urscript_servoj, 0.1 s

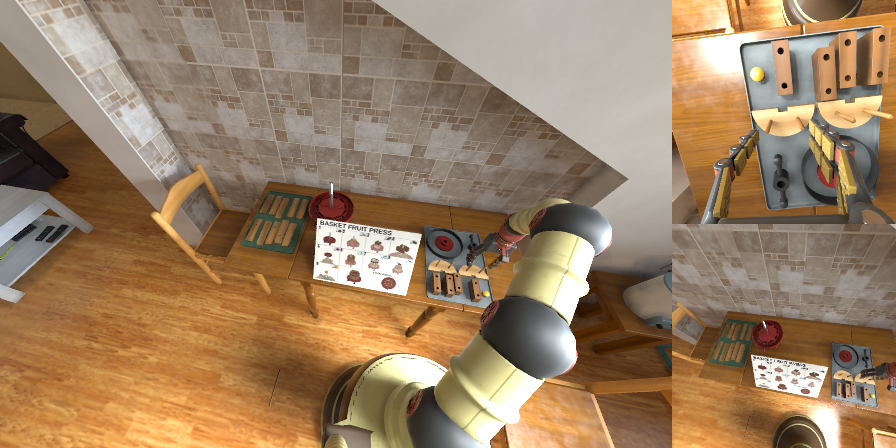R joints 35 45 25 68 0 43 -25, 601 -392 833, -1 1 -100, 17 98 0, 80. Torso joints 265. Base. Camera 54 193 1750, 61 6 -79, 9 -100 0
servoj([0.6025, 0.7813, 0.4370, 1.1860, -0.0011, 0.7436, -0.4282])
rq_move(101)
set_torso([0.265])
set_base([0.000, 0.000, 0.0000])

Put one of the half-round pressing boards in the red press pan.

servoj([0.6027, 0.8020, 0.4437, 1.1767, -0.0009, 0.7225, -0.4285])
